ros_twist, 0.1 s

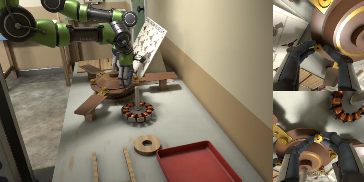R 475 -64 90, -4 -5 -100, -55 -83 7, 21, tips 0 -20 146, 12 18 146, -12 18 146. L 485 108 89, 5 3 -100, -88 -47 -6, 19, tips 0 21 146, 12 -14 147, -12 -16 146. Base. Camera 312 -995 526, 19 87 -45, 97 -23 -4

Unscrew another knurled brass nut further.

right_twist: {linear: {x: -0.001, y: -0.001, z: -0.006}, angular: {x: -0.01, y: -0.03, z: -0.10}}
right_gripper: {position: 0.017}
right_thumb: {thumb_x: 0.000, thumb_y: -0.017, thumb_z: 0.000}
right_index: {index_x: 0.000, index_y: -0.014, index_z: 0.001}
right_middle: {middle_x: 0.000, middle_y: -0.014, middle_z: 0.006}
left_twist: {linear: {x: 0.007, y: -0.001, z: -0.001}, angular: {x: 0.01, y: -0.01, z: 2.17}}
left_gripper: {position: 0.000}
left_thumb: {thumb_x: 0.000, thumb_y: -0.079, thumb_z: -0.043}
left_index: {index_x: 0.000, index_y: 0.057, index_z: -0.030}
left_middle: {middle_x: 0.000, middle_y: 0.059, middle_z: -0.031}
cmd_vel: {linear: {x: 0.000, y: 0.000}, angular: {z: 0.00}}
